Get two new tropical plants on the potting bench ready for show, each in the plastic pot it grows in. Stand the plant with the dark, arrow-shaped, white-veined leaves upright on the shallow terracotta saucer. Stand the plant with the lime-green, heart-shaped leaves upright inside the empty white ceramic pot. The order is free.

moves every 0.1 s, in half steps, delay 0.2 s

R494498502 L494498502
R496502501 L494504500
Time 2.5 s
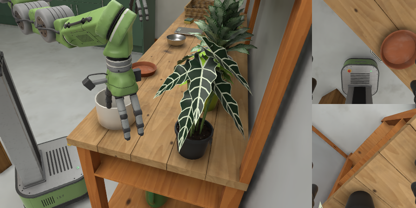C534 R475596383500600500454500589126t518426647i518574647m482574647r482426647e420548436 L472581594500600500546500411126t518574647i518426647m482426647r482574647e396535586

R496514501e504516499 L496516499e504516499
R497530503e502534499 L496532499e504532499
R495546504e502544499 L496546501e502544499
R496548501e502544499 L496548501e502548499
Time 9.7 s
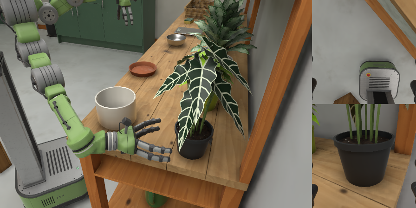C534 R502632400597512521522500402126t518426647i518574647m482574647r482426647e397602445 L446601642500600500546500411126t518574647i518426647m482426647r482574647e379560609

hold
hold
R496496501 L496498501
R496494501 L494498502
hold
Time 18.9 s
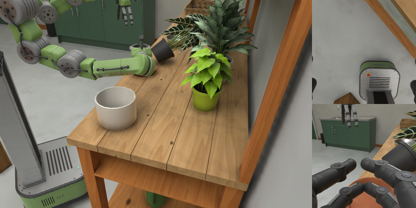C534 R478604527490512599599500510003t518485647i518504647m482506648r482493648e409603481 L446601642500600500546500411126t518574647i518426647m482426647r482574647e379560609

R513498544489516512500t500489500i500520500m500518499r500483499
R517498556484522516500t500484500i500520500m500520500r500481500
R518498559482524517500t500483500i500520500m500519500r500481500
R515498556482524517500t500482500i500519500m500519500r500481500
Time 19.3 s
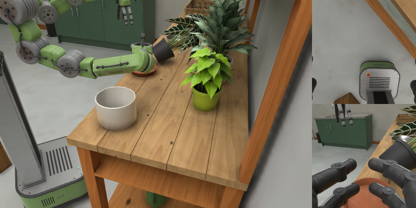C534 R480604534496518598600507502024t518479647i518519647m482520647r482481647e406604484 L446601642500600500546500411126t518574647i518426647m482426647r482574647e379560609

R515498552483524518500t500482500i500519500m500519500r500481500
R514496548483526518500t500482500i500519500m500519500r500481500
R514496546482526517500t500482500i500519500m500519500r500481500
R512498542480526517500t500482499i500519499m500519499r500481499
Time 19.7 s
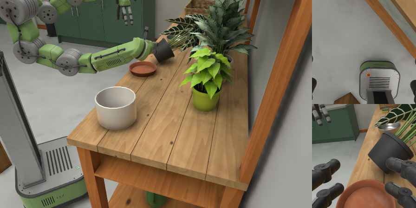C534 R485605546510532594597520483070t518456647i518542647m482542647r482458647e403604490 L445601643500600500546500411126t518574647i518426647m482426647r482574647e379560609

R510498541481526519500t500484500i500519499m500519499r500481499
R510496541483526518500t500487500i500517499m500517499r500483499
R512498540482524517500t500492501
R512498540482524517500t500493499m500505500
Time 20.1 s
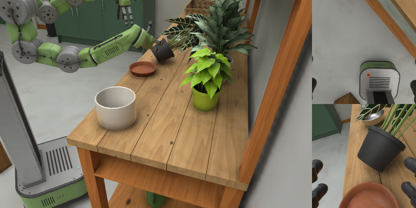C534 R488605555522547586588529462116t518434647i518566647m482566647r482434647e402602495 L445601643500600500546500411126t518574647i518426647m482426647r482574647e379560609

R511498539482524517500t500496499
R511498539482526517500
R511498539482526517500
R511500539482524517500
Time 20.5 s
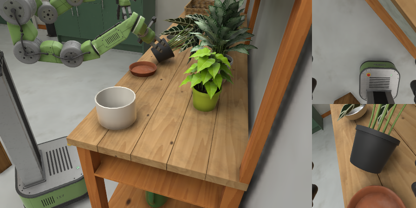C534 R492606564529561574575534443126t518426646i518574646m482574646r482426646e405597501 L445601643500600500546500411126t518574647i518426647m482426647r482574647e379560609

R510502537482524517500
R511504532482524517500
R510506528482524517500
R506506523484522514500
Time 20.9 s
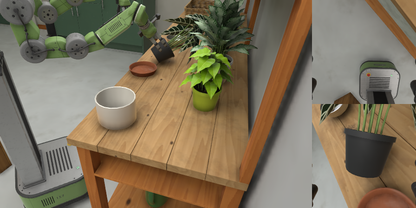C534 R495607572532574559558534426126t518426646i518574646m482574647r482426646e409590509 L445601643500600500546500411126t518574647i518426647m482426647r482574647e379560609

R505506520487518511500
R505510515492510507500
R506512511497506503500
R502506506
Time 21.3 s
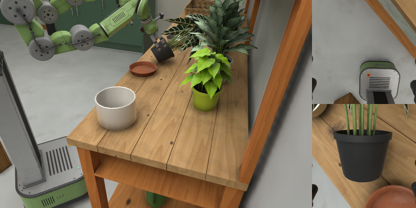C534 R497609577532583546543530415126t518426646i518574646m482574647r482426646e413585516 L445601643500600500546500411126t518574647i518426647m482426647r482574647e379560609

hold
hold
hold
hold
hold
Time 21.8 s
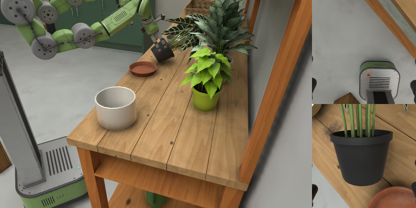C534 R498611578532584544541530414126t518426646i518574646m482574647r482426646e413585516 L445601643500600500546500411126t518574647i518426647m482426647r482574647e379560609

R499500496
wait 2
R499500503
R506516513
R515532525
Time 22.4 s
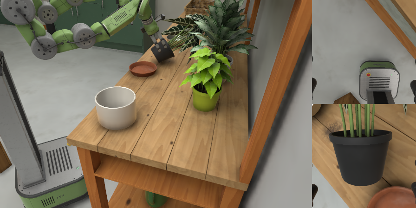C534 R498611577532584544541530414126t518426646i518574646m482574647r482426646e413585516 L445601643500600500546500411126t518574647i518426647m482426647r482574647e379560609

R519542532
R521546531
R520548527
R517546526
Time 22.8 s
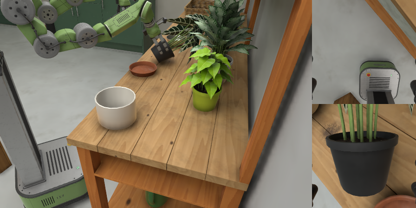C534 R502618583532584544541530414126t518426646i518574646m482574647r482426646e416585520 L445601643500600500546500411126t518574647i518426647m482426647r482574647e379560609

R513538519
R509526514
R503512508
hold
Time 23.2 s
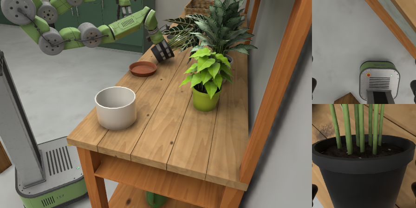C534 R506628588532584544541530414126t518426646i518574646m482574647r482426646e419586522 L445601643500600500546500411126t518574647i518426647m482426647r482574647e379560609

R497500497
hold
hold
hold
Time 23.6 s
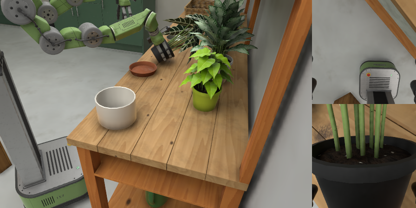C534 R506629589532584544541530414126t518426646i518574646m482574647r482426646e419586523 L445601643500600500546500411126t518574647i518426647m482426647r482574647e379560609

Rt500507500i500494500m500495500r500506500
hold
Rt500506500i500495500m500495500r500506500
Rt500504500i500495500m500496500r500506500
Ri500495500m500495500r500506501
Rt500498501i500498500r500506500
Ri500500501m500496500r500506500
Rm500496500r500501500
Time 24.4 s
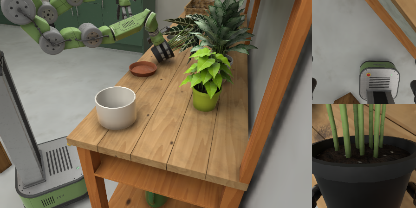C534 R506629589532584544541530414119t518431646i518566646m482564647r482438646e419586523 L445601643500600500546500411126t518574647i518426647m482426647r482574647e379560609

Rm500496500r500499500
Ri500499500m500496500
Rt500503500m500499500r500502501
Rt500514502i500484503m500484502r500519502
Rt500525502i500467503m500468500r500536500
Rt500532502i500454501m500455497r500547497
R495494497501500497500i500454500m500455496
R490486495502496493500r500544497
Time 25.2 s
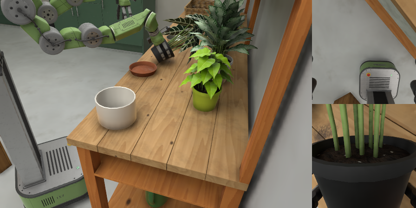C534 R506629589532584544541530414114t518435647i518565647m482559647r482441647e419586523 L445601643500600500546500411126t518574647i518426647m482426647r482574647e379560609

R481476494504492488500
R476464491507490483500
R475460487507488478500
R474462486509488478500
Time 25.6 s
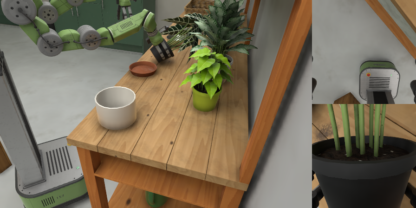C534 R504627588535581547546529416113t518436647i518565647m482559647r482441647e414591519 L446601643500600500546500411126t518574647i518426647m482426647r482574647e379560609

R476470485511488477500
R480476486511488477500
R483482487511488477500
R484484484513488477500
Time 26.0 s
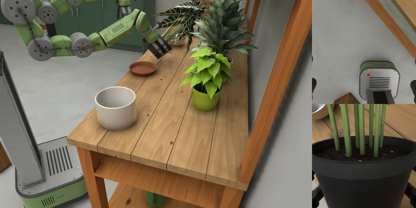C534 R499620585543571556558525423113t518436647i518565647m482559647r482441647e405599513 L445601643500600500546500411126t518574647i518426647m482426647r482574647e379560609

R483488482513488477500
R481488481513488477500
R480490479513488477500
R481494475513490477500
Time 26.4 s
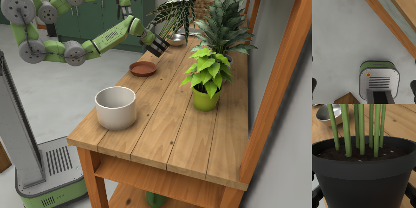C534 R496618583549557566569521431113t518435647i518565647m482559647r482441647e398606507 L446601643500600500546500411126t518574647i518426647m482426647r482574647e379560609

R480496473516490478500
R479498469516490478500
R476498466516492478500
R472500461516492478500
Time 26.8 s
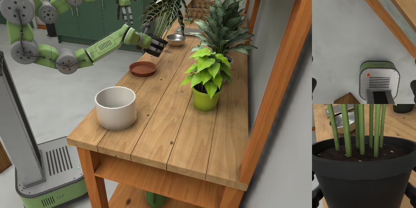C534 R492617578552541575578515439113t518435647i518565647m482559647r482441647e390613501 L445601643500600500546500411126t518574647i518426647m482426647r482574647e379560609

R468498454516492478500
R464500449516492478500
R464504449516494478500
R466506450516494480500
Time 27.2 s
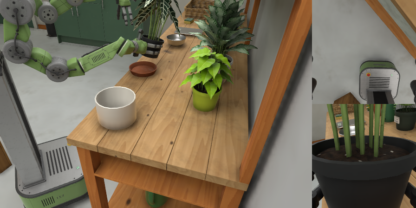C534 R486617568552523582583508445113t518435647i518564647m482559647r482441647e379620495 L446601643500600500546500411126t518574647i518426647m482426647r482574647e379560609

R470510455513496483500
R475512464510496486500
R479516475508496491500
R487516486505498496500
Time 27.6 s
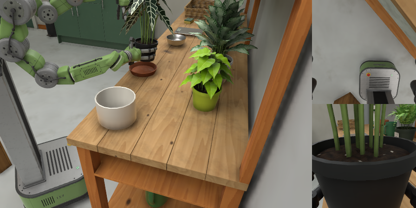C534 R480618558552507585585501448113t518435647i518564647m482559647r482441647e371624492 L445601643500600500546500411126t518574647i518426647m482426647r482574647e379560609

R494514494
R496504499
hold
hold
